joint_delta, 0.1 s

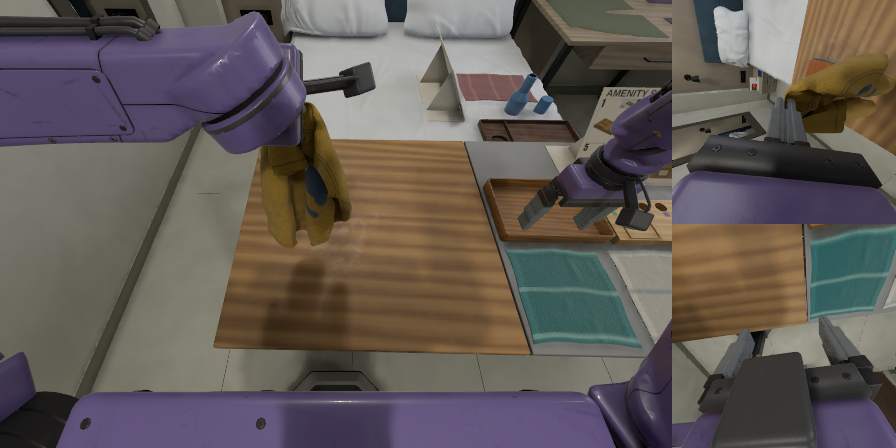R joints 155 -10 -33 117 44 -58 -31, 410 -401 319, 0 0 -100, 0 -100 0, 94. L joints 134 37 81 125 48 95 -32, 479 58 512, 79 -5 -61, -61 4 -79, 3. Torso joints 835. Base. Head 0 57. Camera 120 0 758, 54 0 -84, 0 -100 0

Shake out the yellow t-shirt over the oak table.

L530494520460530508454501 B500500500 E500500
